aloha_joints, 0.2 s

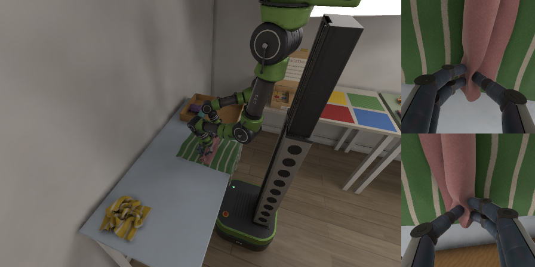R joints -21 -1 75 13 -107 22, 350 -94 848, 7 0 -100, 100 -1 7, 5, tips 0 -14 146, 12 8 148, -12 9 147. L joints -22 0 74 13 -107 21, 356 90 848, 7 0 -100, -100 0 -7, 6, tips 0 14 145, 12 -11 147, -12 -9 148. Torso joints 844. Base. Camera 74 888 1760, 27 -70 -66, -93 -36 0
[-0.377, -0.004, 1.284, 0.230, -1.866, 0.374, 0.05, 0.000, 0.014, 0.145, 0.012, -0.011, 0.147, -0.012, -0.009, 0.148, -0.370, -0.021, 1.303, 0.230, -1.868, 0.376, 0.04, 0.000, -0.014, 0.146, 0.012, 0.008, 0.148, -0.012, 0.009, 0.147, 0.844, 0.000, 0.000, 0.000]

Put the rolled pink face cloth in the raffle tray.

[-0.423, -0.129, 1.502, 0.193, -1.799, 0.421, 0.00, 0.000, 0.003, 0.141, 0.012, -0.001, 0.143, -0.012, 0.002, 0.143, -0.416, -0.146, 1.517, 0.193, -1.799, 0.424, 0.00, 0.000, -0.001, 0.142, 0.012, -0.002, 0.144, -0.012, 0.000, 0.144, 0.844, 0.000, 0.000, 0.000]
